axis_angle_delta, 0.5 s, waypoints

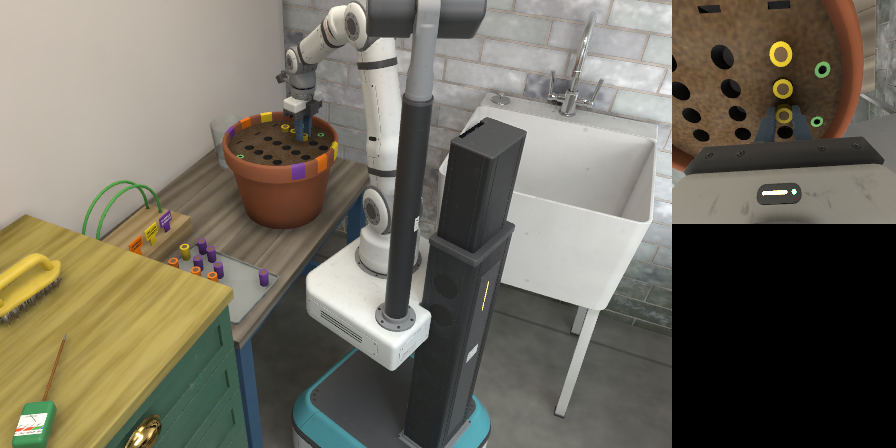R 482 -137 226, 1 0 -100, 4 -100 0, 22. Base. Camera -576 920 1046, 52 -60 -61, -75 -67 1

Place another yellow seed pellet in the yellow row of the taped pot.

position: 0.0 0.0 0.0; rotation: 0.44 0.89 0.13 0.4; gripper: 3.7
base: 0.0 0.0 0.1
